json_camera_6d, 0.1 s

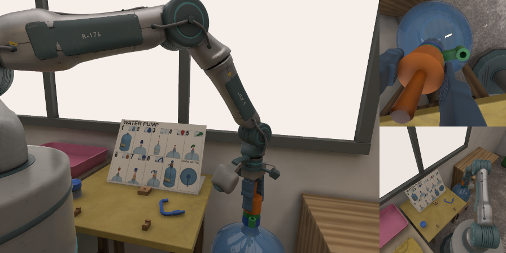R 193 262 741, -2 98 21, -70 14 -70, 59. Base. Camera 465, 3 -98 -21
{"arm": {"position": [0.193, 0.262, 0.741], "rotation": [0.712, 0.163, -0.683, -0.702, 0.136, -0.699], "gripper": 0.059}, "base": [0.000, 0.000, 0.000]}

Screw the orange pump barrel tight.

{"arm": {"position": [0.190, 0.265, 0.743], "rotation": [0.647, 0.173, -0.742, -0.762, 0.124, -0.636], "gripper": 0.051}, "base": [0.000, 0.000, 0.000]}
